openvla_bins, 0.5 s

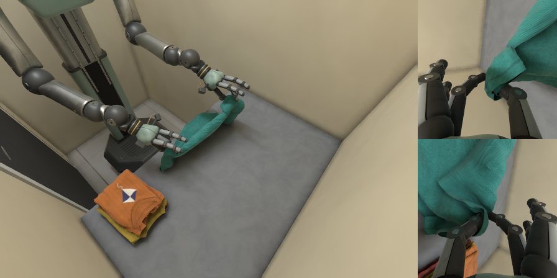R -137 45 765, 79 54 29, 52 -32 -79, 0, tips 0 -10 146, 23 78 145, 0 7 148, -23 77 145. L 101 -165 820, 75 65 13, -40 29 87, 0, tips 0 8 146, 23 -78 145, 0 -9 149, -23 -78 145. Base. Camera 785, -2 -57 -82

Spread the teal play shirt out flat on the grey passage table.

122 129 151 131 121 135 0 128 128 128 128 128 128 128 128 128 128 128 128 136 141 127 128 128 128 0 128 128 128 128 128 128 128 128 128 128 128 128 128 128 128
